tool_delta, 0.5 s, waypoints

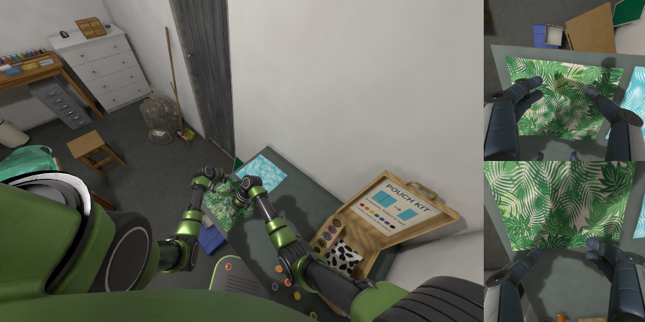R -7 900 307, 0 100 0, 75 0 66, 65, tips 0 -42 146, 12 40 146, -12 40 147. L -134 900 453, -1 100 -1, 75 1 66, 66, tips 0 42 146, 12 -41 147, -12 -41 147. Base. Camera 976, 0 82 58, 100 0 0

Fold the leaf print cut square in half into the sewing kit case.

R499500560500500501501t500500500i500500500m500500500 L500501559500501501501i500500500m500500500 B500500500
